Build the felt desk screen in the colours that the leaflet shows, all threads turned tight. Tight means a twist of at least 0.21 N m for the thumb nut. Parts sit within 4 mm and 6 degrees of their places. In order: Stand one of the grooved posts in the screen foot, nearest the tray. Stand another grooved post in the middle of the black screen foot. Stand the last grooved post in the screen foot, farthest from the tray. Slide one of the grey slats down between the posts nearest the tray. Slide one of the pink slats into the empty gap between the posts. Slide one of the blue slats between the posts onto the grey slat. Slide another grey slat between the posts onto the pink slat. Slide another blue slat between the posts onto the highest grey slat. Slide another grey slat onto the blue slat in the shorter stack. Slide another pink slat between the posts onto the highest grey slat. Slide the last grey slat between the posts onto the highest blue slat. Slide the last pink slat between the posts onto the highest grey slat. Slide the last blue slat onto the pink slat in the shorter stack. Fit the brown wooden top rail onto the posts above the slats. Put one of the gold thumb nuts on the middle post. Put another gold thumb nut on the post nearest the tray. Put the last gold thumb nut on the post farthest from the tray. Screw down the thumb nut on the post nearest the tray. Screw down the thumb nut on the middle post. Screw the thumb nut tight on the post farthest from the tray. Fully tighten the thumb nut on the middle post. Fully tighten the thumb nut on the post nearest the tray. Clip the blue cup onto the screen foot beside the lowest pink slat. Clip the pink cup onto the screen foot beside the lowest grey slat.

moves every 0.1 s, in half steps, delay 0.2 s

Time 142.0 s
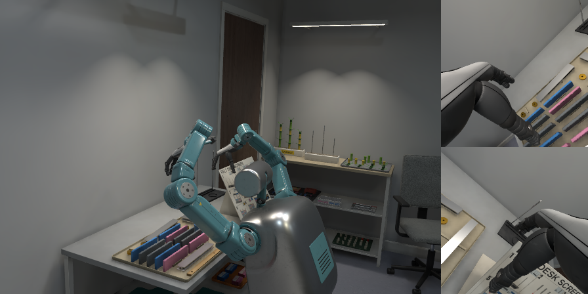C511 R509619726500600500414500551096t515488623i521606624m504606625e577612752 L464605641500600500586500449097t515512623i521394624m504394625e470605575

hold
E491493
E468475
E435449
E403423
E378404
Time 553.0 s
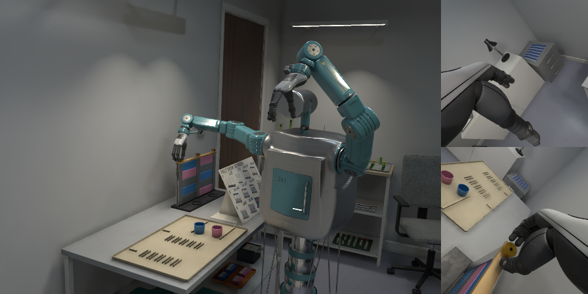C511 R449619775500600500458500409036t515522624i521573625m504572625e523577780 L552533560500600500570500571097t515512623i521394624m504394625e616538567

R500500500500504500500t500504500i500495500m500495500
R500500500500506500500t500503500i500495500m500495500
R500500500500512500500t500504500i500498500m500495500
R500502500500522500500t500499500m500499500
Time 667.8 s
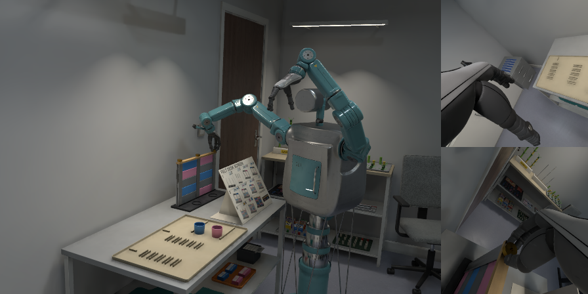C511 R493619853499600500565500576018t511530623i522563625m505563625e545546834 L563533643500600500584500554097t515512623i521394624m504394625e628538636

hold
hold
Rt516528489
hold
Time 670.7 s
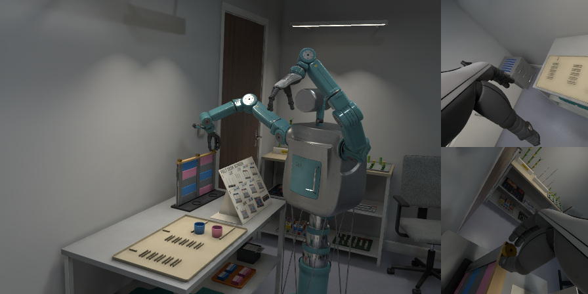C511 R493618853499600500544500590036t516521624i521572625m504573625e551541836 L563533643500600500584500554097t515512623i521394624m504394625e628538636

R497504500500484500500
hold
hold
hold
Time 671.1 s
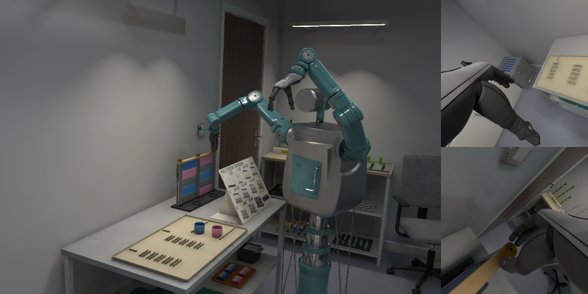C511 R493619853500600500517500599036t516521624i521572625m504572625e554540838 L563533643500600500584500554097t515512623i521394624m504394625e628538636

hold
hold
R500502500
hold
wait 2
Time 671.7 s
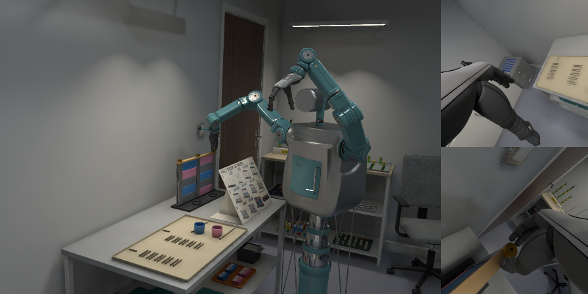C511 R493619853500600500518500598036t516521624i521572625m504572625e554540838 L563533643500600500584500554097t515512623i521394624m504394625e628538636

Rt500506500i500495500m500495500
R501500499t500511500i500489500m500489500
Rt500504500i500498500m500499500
Rt501513497i500492498m500496499
Rt502523492i499486495m500494497
Rt503531488i499480493m501490496
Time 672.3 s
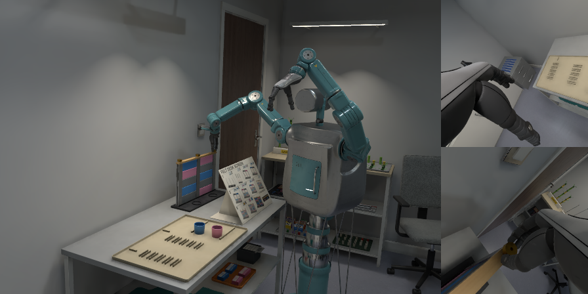C511 R493619852499600500518500598024t516527624i521567625m504567625e554540838 L563533643500600500584500554097t515512623i521394624m504394625e628538636

R501500501500510500500
R501500501500528500500i499480493m501492497e479506486
R500500503500542500500
R501500501500548500500t503529488i499481493
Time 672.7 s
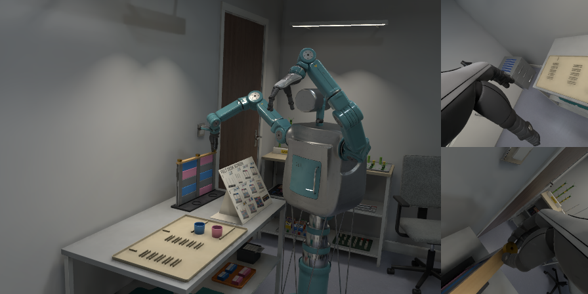C511 R493619852499600500523500597019t516530624i521565625m504564624e552541837 L563533643500600500584500554097t515512623i521394624m504394625e628538636

R503500500499538499500i499483494
R504500499499520499500
hold
hold
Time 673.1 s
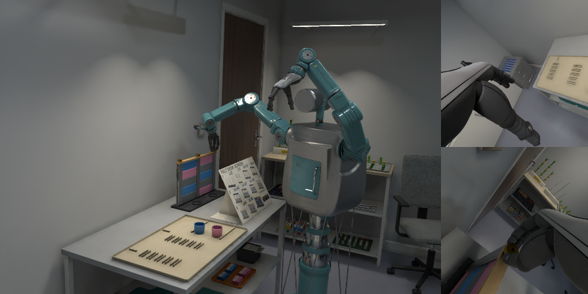C511 R492619853499600500549501587018t513531623i521562624m505565624e548544835 L563533643500600500584500554097t515512623i521394624m504394625e628538636

R506500497500518500500
R506500497500534500500t507529488m500490496
R506500497499528499500
R506500497
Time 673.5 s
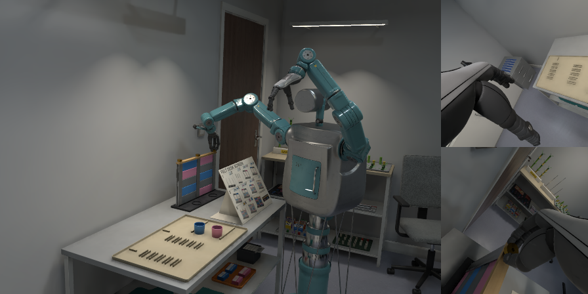C511 R492619853499600500559501581018t511531623i521562624m505566624e546545834 L563533643500600500584500554097t515512623i521394624m504394625e628538636

Rt510529488i499486494m500488496
hold
Rt508522492i499489496m500491497
Rt503508498i500496499m500497499
